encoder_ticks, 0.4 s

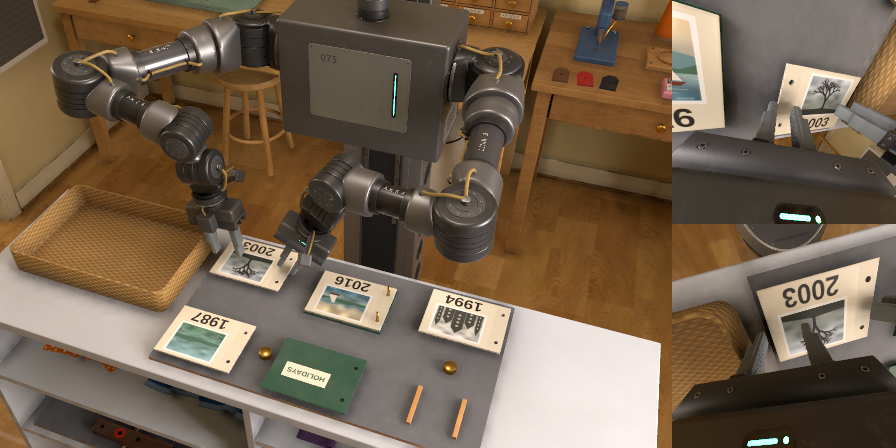R joints 95 38 -106 132 -69 -7 2, 391 -198 43, 0 16 -99, 0 99 16, 48. L joints 82 9 -92 115 -65 -15 11, 391 -57 43, 0 -42 -91, 0 -91 42, 19. Torso joints 715. Base. Camera 1310 403 1053, -70 -27 -66, -35 94 -1
3124,2483,844,3554,1267,1973,2072,48,2982,2155,996,3360,1308,1881,2171,19,715,0,0,2048

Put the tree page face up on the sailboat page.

3106,2478,840,3547,1271,1953,2067,48,2966,2156,987,3352,1316,1868,2155,19,715,0,0,2048
